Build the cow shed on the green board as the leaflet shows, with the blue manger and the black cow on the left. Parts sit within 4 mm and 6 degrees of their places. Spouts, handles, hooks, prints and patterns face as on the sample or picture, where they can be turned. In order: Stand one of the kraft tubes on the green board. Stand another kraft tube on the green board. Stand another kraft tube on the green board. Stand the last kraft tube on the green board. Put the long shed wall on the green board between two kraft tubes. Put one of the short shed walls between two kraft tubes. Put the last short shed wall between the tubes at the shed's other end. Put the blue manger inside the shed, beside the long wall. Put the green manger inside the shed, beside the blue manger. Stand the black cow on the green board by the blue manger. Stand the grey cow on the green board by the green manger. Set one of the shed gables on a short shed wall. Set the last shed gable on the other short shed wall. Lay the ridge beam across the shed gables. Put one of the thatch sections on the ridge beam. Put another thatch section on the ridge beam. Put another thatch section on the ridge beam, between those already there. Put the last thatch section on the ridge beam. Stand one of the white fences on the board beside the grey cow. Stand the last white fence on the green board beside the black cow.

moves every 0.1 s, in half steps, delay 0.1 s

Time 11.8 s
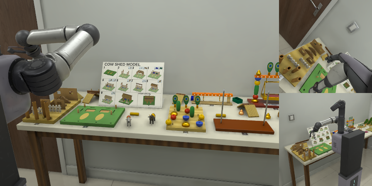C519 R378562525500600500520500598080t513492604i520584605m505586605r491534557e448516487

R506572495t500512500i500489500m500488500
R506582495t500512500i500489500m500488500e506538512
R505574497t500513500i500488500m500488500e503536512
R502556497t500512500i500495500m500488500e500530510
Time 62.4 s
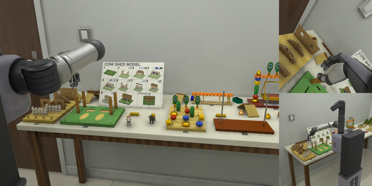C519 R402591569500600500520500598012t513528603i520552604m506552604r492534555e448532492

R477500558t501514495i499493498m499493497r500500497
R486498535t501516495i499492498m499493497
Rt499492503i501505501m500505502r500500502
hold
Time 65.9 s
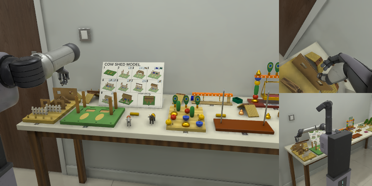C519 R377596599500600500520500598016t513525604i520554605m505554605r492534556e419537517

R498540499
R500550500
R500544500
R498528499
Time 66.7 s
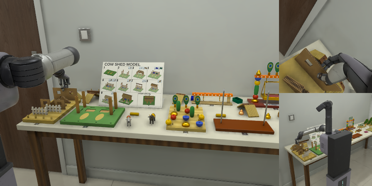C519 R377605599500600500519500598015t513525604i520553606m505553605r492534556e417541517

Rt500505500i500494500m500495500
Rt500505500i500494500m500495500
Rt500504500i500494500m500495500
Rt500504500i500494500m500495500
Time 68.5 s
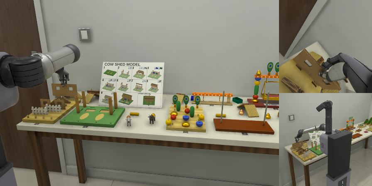C519 R378594598500600500519500598001t512531604i520545605m506546605r492534551e420535516

R573412445
R593432430e602456440
R607452421498500499500t502506498i499497499m499497499r500501499e612474428
R611464417
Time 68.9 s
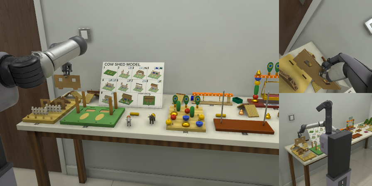C519 R390580590500600501519499598001t512531604i520545605m506546605r492534551e436527507

R612468418
R612470418
R612470418
R611472417e582512392
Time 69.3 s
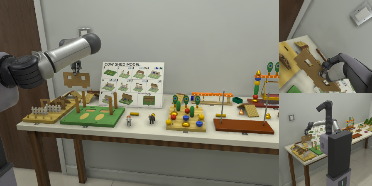C519 R409575576500600500519500598001t513531604i520545606m505546605r492535550e453524491

R611476417
R610484418
R601510426
R585540437
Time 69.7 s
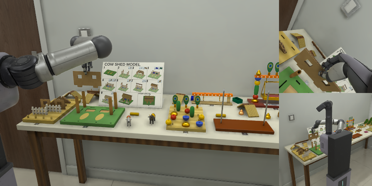C519 R428572563500600500519500598001t513531604i520545606m505546605r492535550e464528473

R557574456
R532596475
R513608490
R504606498
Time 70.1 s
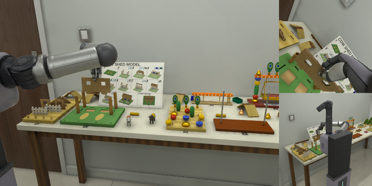C519 R438584555500600500519500598001t513532604i520545606m505546605r492535550e467534465

R503586510
R502562520e495520526
R502538530
R503522532
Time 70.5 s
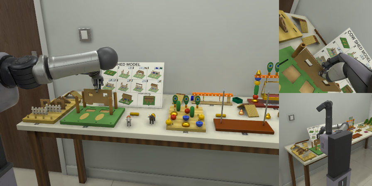C519 R439598557500600500519500598001t513532604i520545606m505546605r492535550e467537469

R503510525
Rt500505499
hold
hold
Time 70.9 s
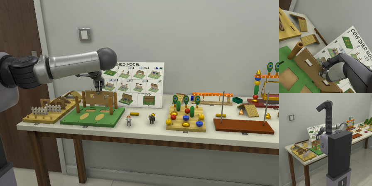C519 R439600561500600500519500598001t513531605i520545606m505545605r492535550e466538472

hold
hold
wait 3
R496506499501502498500
R494512501502502497500
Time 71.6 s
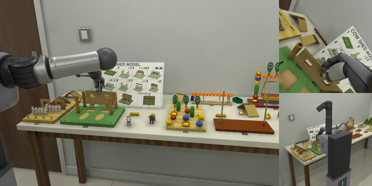C519 R439600561500600500520500598001t512531605i520545606m505546605r492535550e466538472

R494514501501502496500
R494510501500502497500
R497508500
R498508499
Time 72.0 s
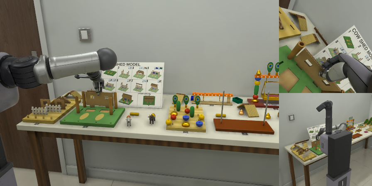C519 R439602561502600500521499598001t512531605i520545606m505546605r492535550e466538473

R498508499
R498508499
R498508499
hold
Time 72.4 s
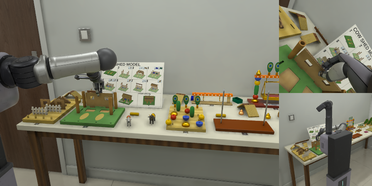C519 R439603561502600500521499598001t512531605i520545606m505545605r492535550e465538473

hold
hold
R498508499t501509497i499496499m500497499
R498514499t502518493i498491497m500493496
R498518499t504528486i497486494m499488493r500500499
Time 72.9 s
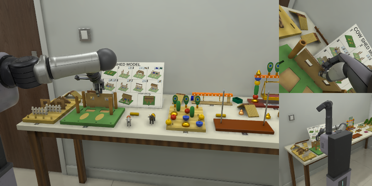C519 R439604561502600500521499598001t512532605i520545606m505545605r492535550e465539473

R497518500t505530484i496484493m499486492r500501498
R497514500
Rt504530484i494486493r500501498
hold
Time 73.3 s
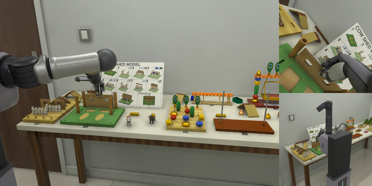C519 R439606561502600501521499598000t513533604i522544606m504544604r492536549e465539474

Ri495485493
hold
hold
Rt502516494i497492497m501493497
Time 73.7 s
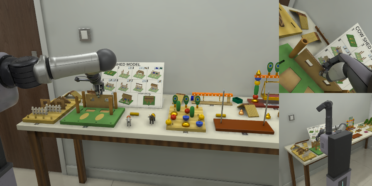C519 R439606561502600501521499598000t512533604i521544606m503544604r492536548e465539474

Rt499500500i497499500m500500501
Rt499499500i498501500m499501500
Rt499498500i499503500m499503500
Rt500497499i500504499m499504499
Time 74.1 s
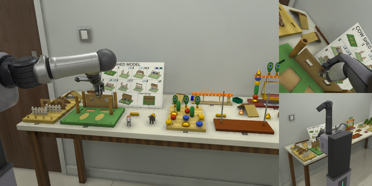C519 R439607561502600500521499598003t511530605i519545606m503546605r492536548e465539474

Rt500494500i500509500m500508500r500499502
Rt501494500i500508500m501506500r500499504
Rt501496500r500498505
Rt501499500m502502500r500499505
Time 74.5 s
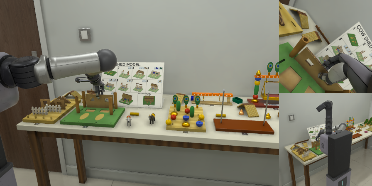C519 R439607561502600500521500598016t512525604i519553606m503553605r492535550e465539474

Ri501500499r500499504
hold
Ri501500500
hold
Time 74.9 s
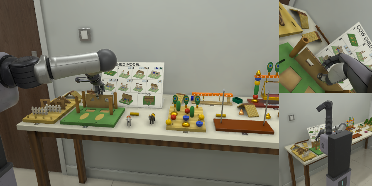C519 R439607561502600500521499598017t512525604i520554605m505554605r492534555e465539474

hold
R498478499
R496454499
R488428499
R471418498
R437434496
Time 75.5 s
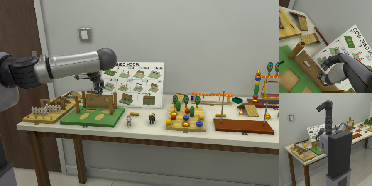C519 R438599561502600500521499598017t512525604i520554606m505554605r492534555e465536473

R401460497
R374486496e474486556
R364500495500498503500e466492567
R362508494e461498573
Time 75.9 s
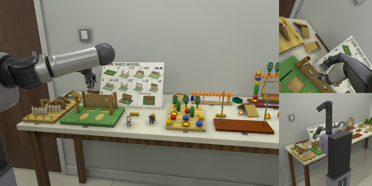C519 R422593561502600500521499598017t512525604i520554606m505554605r492534555e462533481

R362510494
R362512494
R362512494
R370514495
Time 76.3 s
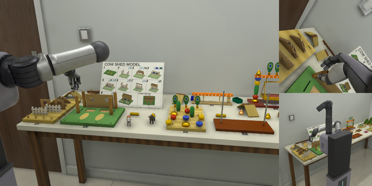C519 R400595560501600500520500598017t512525604i520554606m505554605r492534555e452532495

R381518496e426508572
R417528496e445516551
R454534497e469526529
R482528496e487520513
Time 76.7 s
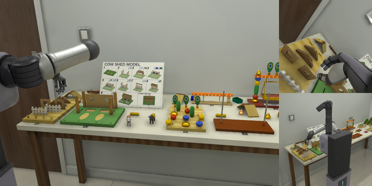C519 R382599560501600500520500598017t512525604i520554606m505554605r492534555e442534504

Re496512505
hold
hold
hold
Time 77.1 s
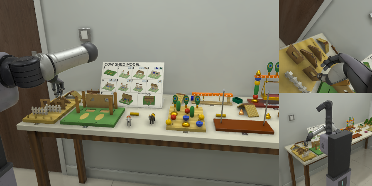C519 R381601559501600500520500598017t512525604i520554606m505554605r492534555e442535505

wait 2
R500520500499500502500
R502540501499498502500
R500550500
R499544502
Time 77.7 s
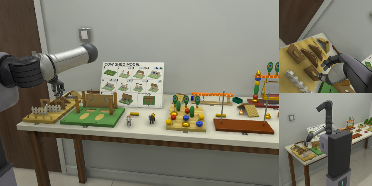C519 R381605560500600500520500598017t512525604i520554606m505554605r492534555e442538505

R498528499
hold
hold
R498500499t500504500i500495500m500497500
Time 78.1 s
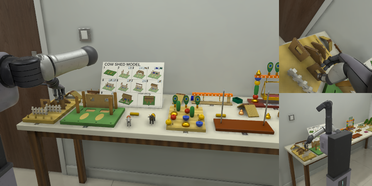C519 R381610560500600500519500598017t512525604i520554606m505554605r492534555e441539506

Rt500505500i500494500m500496500
Ri500494500m500496500
Rt500505500i500494500m500496500
Rt500504500i500494500m500496500
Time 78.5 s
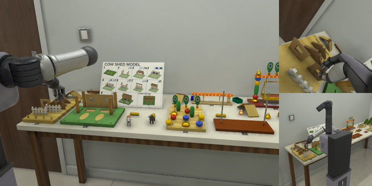C519 R381610560500600500519500598008t512529604i520549606m505550605r492534555e441539506

Rt500504500i500494499m500496500
Rt501500500i499498499m500495500
Rm500495500
Rt500502499i499498499m500497500
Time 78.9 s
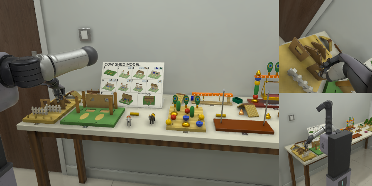C519 R381610560500600500519500598003t512530605i520545606m505546605r492534555e441539506

Rt500508498i499496499m500500499
Rr500500498
hold
Rm500498499r500500497
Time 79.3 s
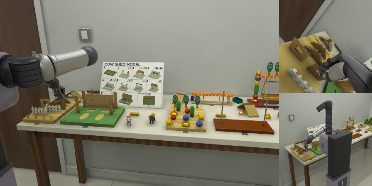C519 R381610560500600500519500598002t512531605i520545606m505546605r492534554e441539506

Rt500505499
hold
Rr500501499
hold
